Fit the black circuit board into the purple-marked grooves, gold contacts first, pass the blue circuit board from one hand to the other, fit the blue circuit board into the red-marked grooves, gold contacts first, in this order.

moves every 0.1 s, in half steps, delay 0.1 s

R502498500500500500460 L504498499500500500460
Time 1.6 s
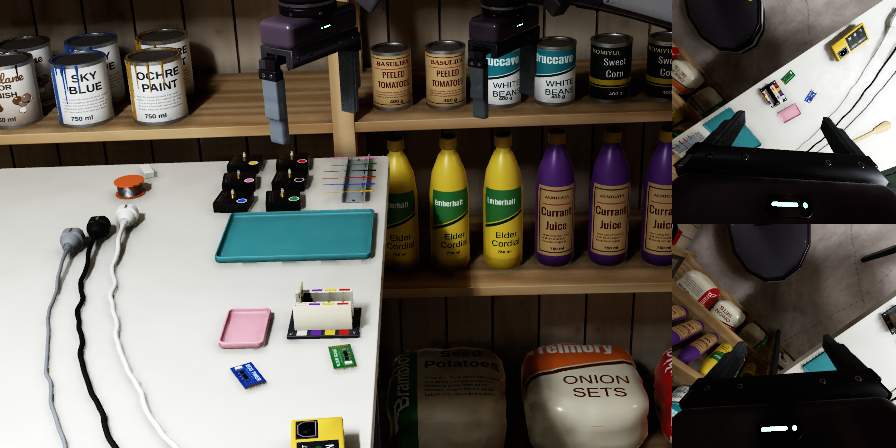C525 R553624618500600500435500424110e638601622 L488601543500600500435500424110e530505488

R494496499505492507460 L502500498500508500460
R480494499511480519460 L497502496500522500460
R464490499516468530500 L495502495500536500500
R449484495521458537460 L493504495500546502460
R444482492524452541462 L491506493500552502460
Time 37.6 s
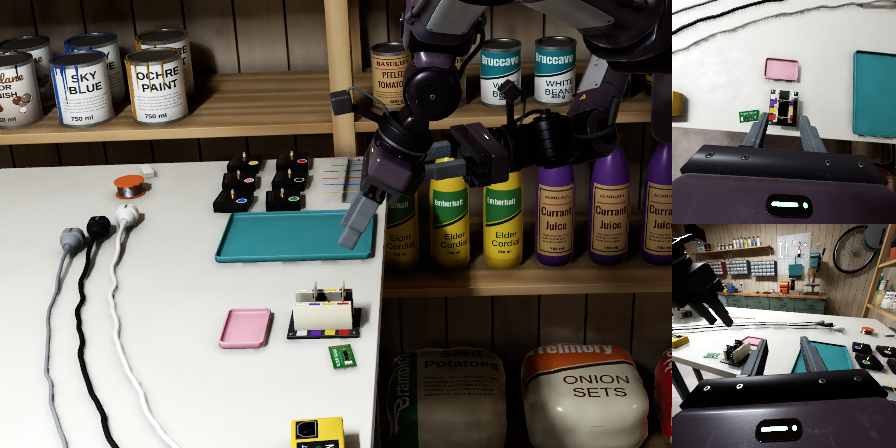C525 R516639604403501475475491596046e615602680 L494643557450586503507500600044e532543492

hold
hold
hold
hold
hold
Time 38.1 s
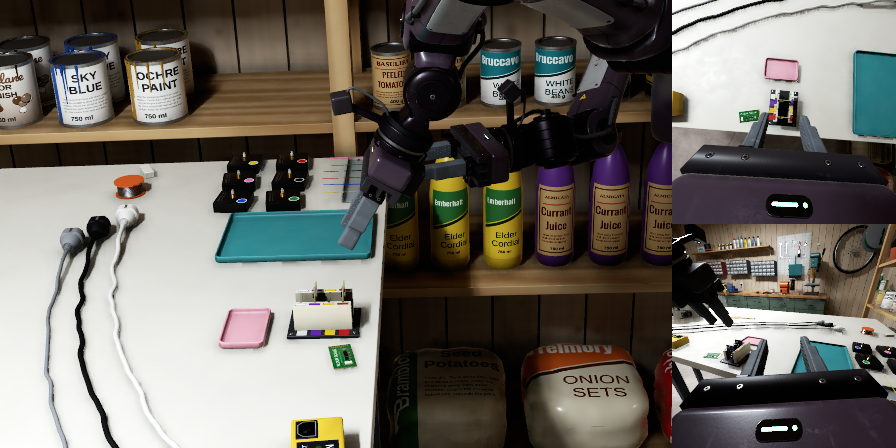C525 R516639604403501475475491596046e615602680 L495643557450586503507500600044e532543492

done
